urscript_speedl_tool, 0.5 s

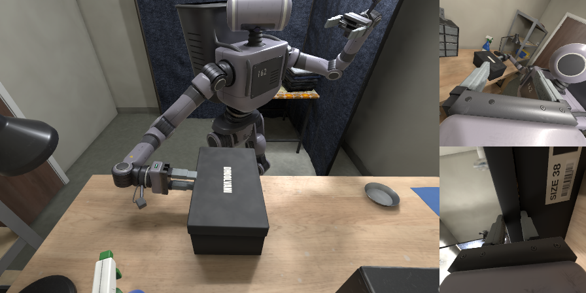R -95 462 427, 99 13 -2, -13 99 -2, 35. L 445 125 862, -82 7 -56, -56 -26 79, 94. Camera 599, -2 61 79, 100 3 0

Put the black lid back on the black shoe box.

speedl(in_tool([0.001, 0.039, 0.001, 0.06, -0.02, 0.03]), a=5) # right
rq_move(174) # right
speedl(in_tool([0.000, 0.000, 0.000, 0.00, 0.00, 0.00]), a=5) # left
rq_move(0) # left
